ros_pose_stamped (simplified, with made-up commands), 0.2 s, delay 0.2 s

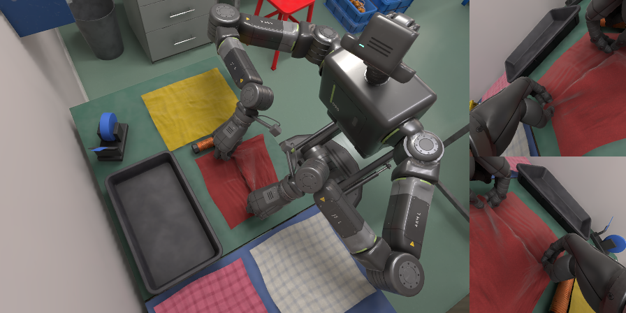R 515 -70 814, 0 0 -100, 98 20 0, 0, tips 16 45 120, 22 53 124, 6 54 121, -10 40 58, -21 40 53. L 516 119 813, 0 0 -100, -98 19 0, 0, tips 18 -39 121, 23 -54 123, 5 -50 122, -9 -41 58, -21 -40 53. Base. Camera 752 290 1644, -27 -37 -89, -87 48 7
right_pose: {position: {x: 0.5154, y: -0.0697, z: 0.8135}, orientation: {x: -0.632, y: -0.775, z: 0.000, w: 0.002}}
right_gripper: {position: 0.0000}
right_thumb: {thumb_x: 0.0159, thumb_y: 0.0452, thumb_z: 0.1200}
right_index: {index_x: 0.0224, index_y: 0.0528, index_z: 0.1237}
right_middle: {middle_x: 0.0057, middle_y: 0.0540, middle_z: 0.1209}
right_ring: {ring_x: -0.0097, ring_y: 0.0404, ring_z: 0.0580}
right_little: {little_x: -0.0214, little_y: 0.0399, little_z: 0.0528}
left_pose: {position: {x: 0.5158, y: 0.1190, z: 0.8131}, orientation: {x: 0.635, y: -0.773, z: -0.001, w: 0.002}}
left_gripper: {position: 0.0000}
left_thumb: {thumb_x: 0.0176, thumb_y: -0.0394, thumb_z: 0.1206}
left_index: {index_x: 0.0226, index_y: -0.0537, index_z: 0.1235}
left_middle: {middle_x: 0.0051, middle_y: -0.0504, middle_z: 0.1218}
left_ring: {ring_x: -0.0095, ring_y: -0.0405, ring_z: 0.0582}
left_little: {little_x: -0.0213, little_y: -0.0401, little_z: 0.0531}
base: {forward: 0.0000, left: 0.0000, turn_left: 0.000}

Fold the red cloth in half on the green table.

right_pose: {position: {x: 0.5173, y: -0.0702, z: 0.8115}, orientation: {x: -0.632, y: -0.775, z: 0.000, w: 0.002}}
right_thumb: {thumb_x: 0.0163, thumb_y: 0.0441, thumb_z: 0.1215}
right_index: {index_x: 0.0225, index_y: 0.0482, index_z: 0.1229}
right_middle: {middle_x: 0.0057, middle_y: 0.0559, middle_z: 0.1232}
right_ring: {ring_x: -0.0097, ring_y: 0.0416, ring_z: 0.0565}
right_little: {little_x: -0.0215, little_y: 0.0414, little_z: 0.0512}
left_pose: {position: {x: 0.5178, y: 0.1192, z: 0.8103}, orientation: {x: 0.635, y: -0.772, z: -0.002, w: 0.002}}
left_thumb: {thumb_x: 0.0157, thumb_y: -0.0396, thumb_z: 0.1221}
left_index: {index_x: 0.0230, index_y: -0.0499, index_z: 0.1238}
left_middle: {middle_x: 0.0060, middle_y: -0.0490, middle_z: 0.1230}
left_ring: {ring_x: -0.0105, ring_y: -0.0413, ring_z: 0.0567}
left_little: {little_x: -0.0214, little_y: -0.0416, little_z: 0.0505}
base: {forward: 0.0002, left: -0.0001, turn_left: 0.000}
